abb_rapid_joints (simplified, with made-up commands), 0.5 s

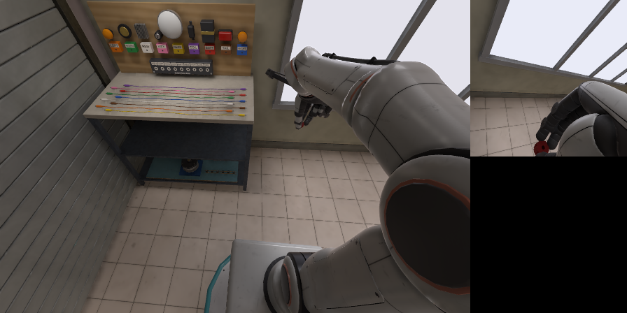R joints -4 -6 116 -52 55 51, 581 -45 988, 2 -2 -100, 76 -65 3, 15, tips 20 44 178, 34 81 178, 9 79 178, -14 61 79, -31 60 72. Torso joints 406. Base. Head 5 52. Camera 16 163 1465, 61 5 -79, 9 -100 0
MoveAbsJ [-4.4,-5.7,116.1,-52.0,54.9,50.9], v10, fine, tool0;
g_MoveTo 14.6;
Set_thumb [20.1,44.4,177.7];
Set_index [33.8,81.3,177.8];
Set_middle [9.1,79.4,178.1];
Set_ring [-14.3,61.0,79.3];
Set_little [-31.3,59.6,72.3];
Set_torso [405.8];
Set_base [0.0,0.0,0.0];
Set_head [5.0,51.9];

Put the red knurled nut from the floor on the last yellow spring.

MoveAbsJ [-4.4,-5.8,116.1,-51.9,54.9,50.9], v400, fine, tool0;
g_MoveTo 0.0;
Set_thumb [21.8,61.2,173.4];
Set_index [32.4,74.1,175.5];
Set_middle [8.4,71.8,174.9];
Set_ring [-14.5,61.4,79.0];
Set_little [-30.8,59.6,72.3];
Set_base [-161.9,21.2,4.2];
Set_head [4.8,51.9];
